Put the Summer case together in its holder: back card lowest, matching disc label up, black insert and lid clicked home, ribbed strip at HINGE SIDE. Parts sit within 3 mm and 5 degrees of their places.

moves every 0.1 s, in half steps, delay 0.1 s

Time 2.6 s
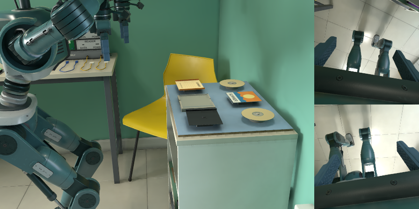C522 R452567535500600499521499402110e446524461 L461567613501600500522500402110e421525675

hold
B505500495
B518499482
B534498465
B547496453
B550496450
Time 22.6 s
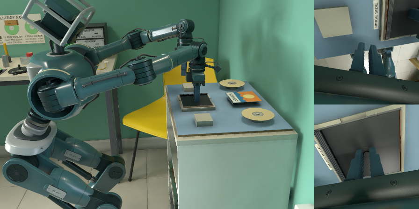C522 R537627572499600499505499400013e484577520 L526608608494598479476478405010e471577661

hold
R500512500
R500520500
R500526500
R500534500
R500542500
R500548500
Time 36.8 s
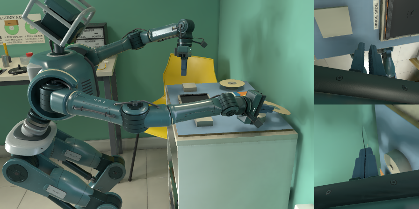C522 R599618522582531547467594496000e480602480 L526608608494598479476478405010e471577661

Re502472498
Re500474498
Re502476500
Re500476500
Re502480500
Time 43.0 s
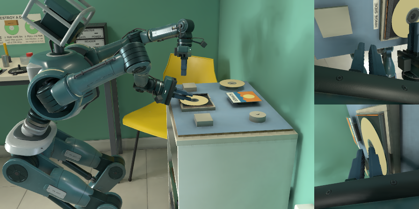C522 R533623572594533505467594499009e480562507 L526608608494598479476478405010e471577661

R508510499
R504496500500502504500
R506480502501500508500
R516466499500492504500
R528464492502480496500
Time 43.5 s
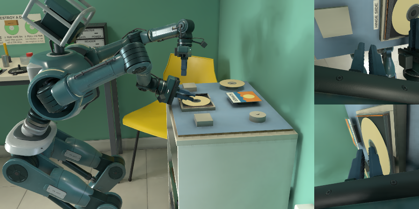C522 R536620572593537506463593498010e479560505 L526608608494598479476478405010e471577661

R539470488503470490500
R543470487503466488500
R541470489503466486500
R542474491503466486500
R544480491500466494500
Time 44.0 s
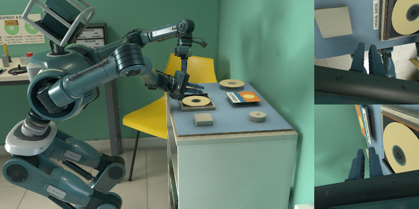C522 R546612569590526534475596492010e476561488 L526608608494598479476478405010e471577661

R544486493492468506500
R542490497489470515500
R542494503487470517500
R544498505487470519500e490458539
R542498505487472519500e494458557
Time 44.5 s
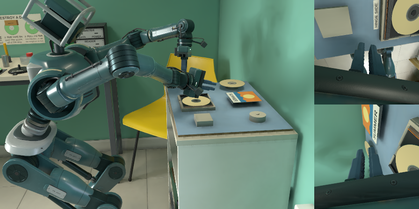C522 R558611568575540553469592475010e473556488 L526608608494598479476478405010e471577661

R536498504487474519500e496466564
R528500506489478519500e504484556
R520504507487490519500e507496546
R512510505487508517500e503494542
R510512503489520515500e499492540
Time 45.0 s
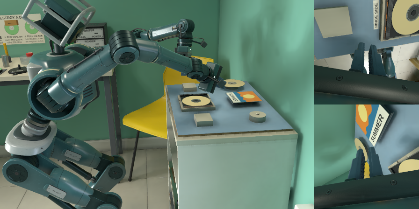C522 R565611569560557556458582461010e473551501 L526609608494598479476478405010e471577661

R506510506491524513500e498492538
R502514508491528515500e499494540
R501516510491530513500e499494544
R501516510493532508500e499496546
R501518510496534504500e497498544
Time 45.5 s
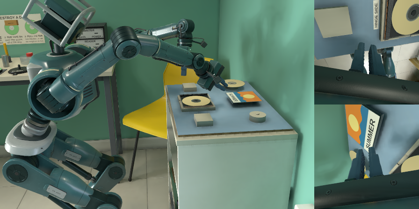C522 R566614571564567537442574466010e473550512 L526608608494598479476478405010e471577661

R501518510500536498500e497502542
R503518510502536494500e499506540
R503518512503536492500e499508542
R503518512503538492500e501512548
R501518510503536492500e501516546
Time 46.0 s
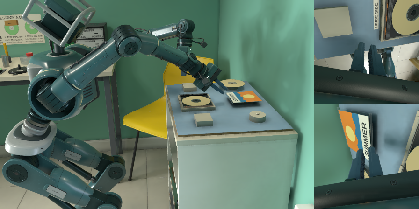C522 R567619573575565515437576486010e473551523 L526608608494598479476478405010e471577661

R501514508504526494500e502516532
hold
hold
hold
R508506498498502500513
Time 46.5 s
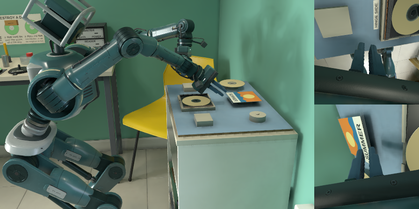C522 R567621575579562505438579496010e473553527 L526608608494598479476478405010e471577661

R516512497498502498500e514520497
R520518497e518528493
R522518499e517530491
R524518500e520536493
R524518502e521540491
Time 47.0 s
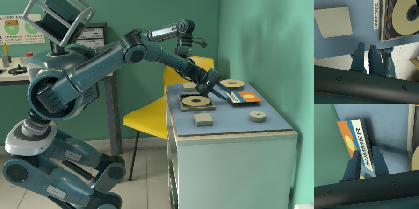C522 R573625574579561504439579496023e477561526 L526608608494598479476478405010e471577661

R520516501e520536495
R516512501e512526495
Re506514498
hold
R500500500
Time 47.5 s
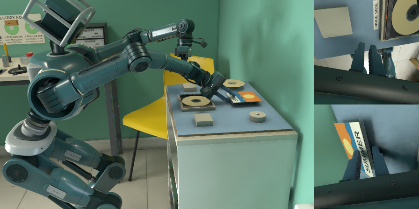C522 R575627575579561504439579496023e480566525 L526608608494598479476478405010e471577661

hold
R500500500500500500496
hold
R500500500500500500496
hold
R500500500500500500496
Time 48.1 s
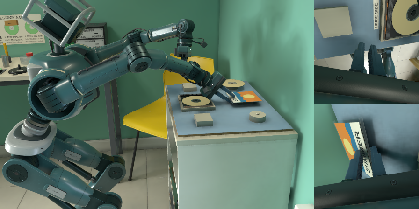C522 R575627574579561504439579496017e480566525 L526608608494598479476478405010e471577661

hold
hold
hold
R500502500500500502496
R500500500500500500500
R500496500500500498500e502500496
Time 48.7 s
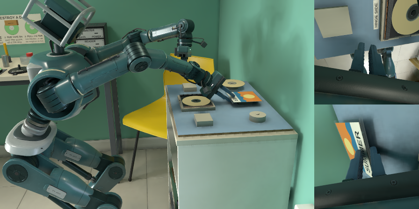C522 R575627574580560504440580496015e480566525 L526608608494598479476478405010e471577661

R500492500500500496500e503502490
R502488500500500494500e503502488
R502486500501500492496e501498492
R504484500501500490500e501500488
R504484500501500490500e501500490
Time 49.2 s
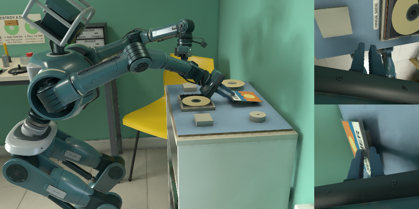C522 R576623575584554504446584496011e481566523 L526608608494598479476478405010e471577661

R504482500501500490497e501500492
R502482502501500490500e501500492
R502484500499500490500e501500490
R502480500499500488497e501500490
R498476500501500488500e499496488
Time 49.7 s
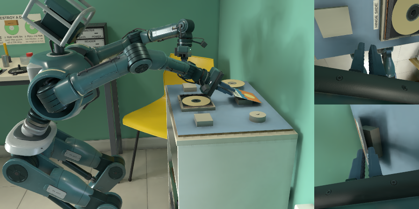C522 R577618575589545504455589497006e481566520 L526608608494598479476478405010e471577661

R490470501501500486500e499494480
R482458497501500484500e498488472
R451466493501500484500e494476464
R419484493501500486500e488466465
R403494492501502486500e484464473
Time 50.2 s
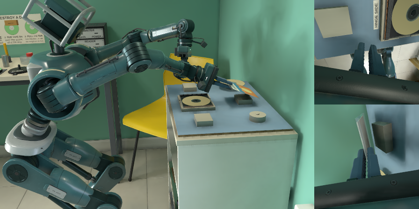C522 R569611574594534505466594497005e479561513 L526608608494598479476478405010e471577661

R399496490501502486500
R399496488499502486500
R403498490499502486500
R407504492501504486500e491484509
R417512493501502488500e495492516
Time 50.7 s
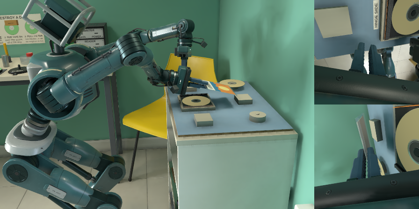C522 R543610572597522504478598498005e476555510 L526608608494598479476478405010e471577661

R432524494499502490500e501504522
R444532496499502490500e506512530
R450540495499502490500e505514542
R458540497499500490500e507516542
R474526498500500494500
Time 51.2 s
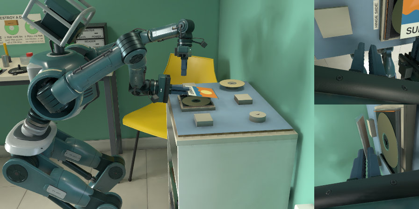C522 R526618571599512504488599499005e477557518 L526608608494598479476478405010e471577661

hold
hold
hold
R504508500500502498500
R504518502
R502518502
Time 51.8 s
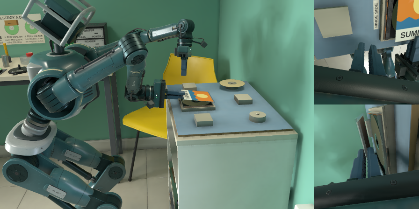C522 R525621571599510503490600499005e478560520 L526608608494598479476478405010e471577661

R500512500
R496506498
R492504501
hold
hold
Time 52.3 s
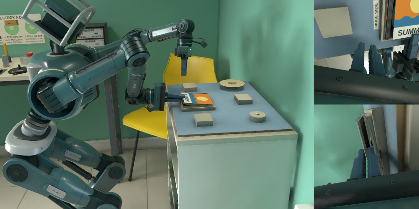C522 R524623571599510503490600499005e479561521 L526608608494598479476478405010e471577661

hold
R500500500500500500510
R500500498500500500506
hold
hold
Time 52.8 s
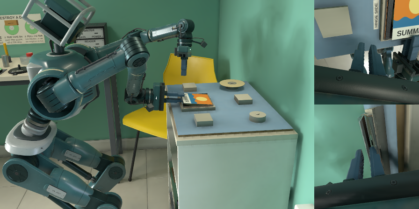C522 R524623571600509503491600499011e479561521 L526608608494598479476478405010e471577661

R496502500
R492500499
R486500499
R482502499
R482502499 L507506478504494500500
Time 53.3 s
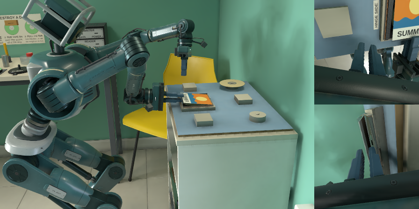C522 R522622571600509503491600499011e479561521 L526608608494598479476478405010e471577661

R484502499500500502500 L520516439512484499500
R478502499 L530524406518478497500
R472500498 L534528396520476497500
R468486494500500504500 L532528400518474497500
R469462486499500512500 L530528402518474497500
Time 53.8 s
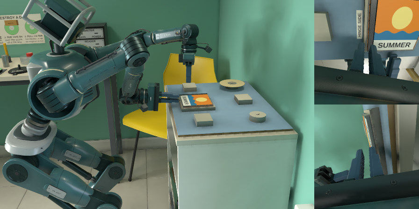C522 R515622570599511503489599499011e478560522 L533614586498600492494492401010e479575638

R475442478499500516500 L525532418516480495500
R474436476499498518500e466436430 L516546443510486497500
R481452481499498514500 L510548471
R490476493 L505536490
R498494498500500502500 L502518498500500498500
